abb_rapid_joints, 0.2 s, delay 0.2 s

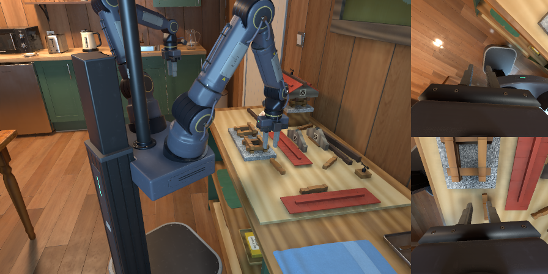R joints -1 25 -15 120 -24 34 -57, 375 -276 97, 0 0 -100, 91 -42 0, 32. L joints 20 -7 9 114 -20 70 -5, 316 327 283, 0 0 -100, 0 -100 0, 29. Torso joints 540. Base. Camera -418 -873 610, 55 71 -44, 78 -62 -1
T_ROB_R: MoveAbsJ [-1.3,25.0,-14.7,120.2,-24.2,33.9,-56.8], vmax, fine, tool0;
T_ROB_R: g_MoveTo 32.1;
T_ROB_L: MoveAbsJ [19.6,-7.0,8.9,113.6,-19.7,70.4,-4.8], vmax, fine, tool0;
T_ROB_L: g_MoveTo 29.0;
Set_torso [539.5];
Set_base [0.0,0.0,0.0];

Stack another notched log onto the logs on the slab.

T_ROB_R: MoveAbsJ [7.2,27.1,-14.7,117.7,-24.3,31.4,-66.4], vmax, fine, tool0;
T_ROB_L: MoveAbsJ [19.6,-7.0,8.9,113.6,-19.8,70.4,-4.7], vmax, fine, tool0;
Set_base [0.0,0.1,0.0];
